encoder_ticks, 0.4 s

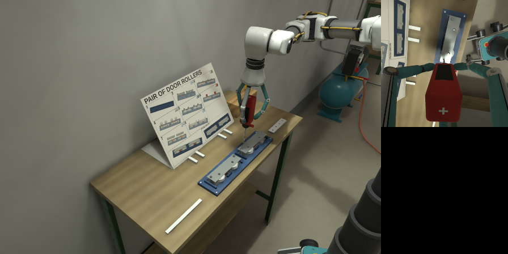R joints 70 52 -73 127 80 -97 -59, 472 -176 190, 1 2 -100, -67 74 1, 44, tips 0 -29 199, 24 14 199, -25 11 200. Torso joints 482. Base. Camera 490 732 801, 18 -78 -60, -98 -21 -1
2842,2639,1215,3497,2959,946,1372,44,0,-29,199,24,14,199,-25,11,200,482,0,0,2048

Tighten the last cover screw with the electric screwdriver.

2814,2812,1248,3581,2995,967,1367,29,1,-12,194,5,-2,191,-10,3,195,482,0,0,2048
